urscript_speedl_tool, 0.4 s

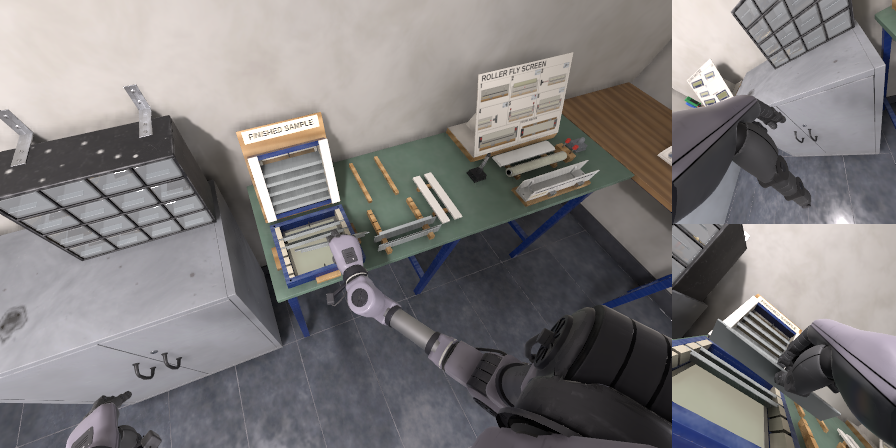R -11 770 417, -22 70 68, -26 -71 65, 0, tips 15 41 123, 21 54 125, 5 53 125, -12 42 56, -28 40 51. L -378 671 -27, 0 100 0, 74 0 -67, 96, tips 15 12 123, 26 -105 124, 5 -106 125, -16 -106 122, -40 -102 103. Base. Head -48 58. Camera 887, 0 85 53, 100 0 0

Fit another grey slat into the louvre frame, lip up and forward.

speedl(in_tool([0.082, -0.045, 0.026, -0.16, -0.05, -0.06]), a=5) # right
rq_move(255) # right
set_thumb([0.000, 0.000, 0.000]) # right
set_index([0.000, 0.000, 0.000]) # right
set_middle([0.000, 0.000, 0.000]) # right
set_ring([0.000, 0.000, 0.000]) # right
set_little([0.000, 0.000, 0.000]) # right
speedl(in_tool([0.000, 0.000, 0.000, 0.00, 0.00, 0.00]), a=5) # left
rq_move(0) # left
set_thumb([0.000, 0.000, 0.000]) # left
set_index([0.000, 0.000, 0.000]) # left
set_middle([0.000, 0.000, 0.000]) # left
set_ring([0.000, 0.000, 0.000]) # left
set_little([0.000, 0.000, 0.000]) # left
set_base([0.000, 0.000, 0.000])
set_head([0.00, 0.00])
